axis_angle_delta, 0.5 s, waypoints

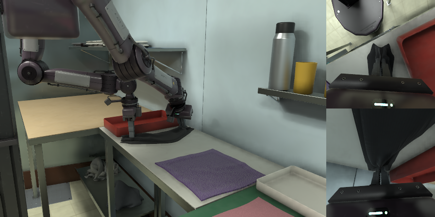R 617 58 32, 47 35 -81, -60 80 0, 3. L 361 68 31, 3 -3 -100, 55 83 0, 4. Base. Camera -83 -855 388, 53 82 -24, 84 -54 0

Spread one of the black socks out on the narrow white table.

right position: 0.0 -0.2 -1.3; rotation: 0.77 -0.50 -0.38 0.1; gripper: 4.3
left position: 0.0 -0.2 -1.4; rotation: 0.94 0.34 -0.02 0.5; gripper: 4.4
base: 0.0 0.0 0.0
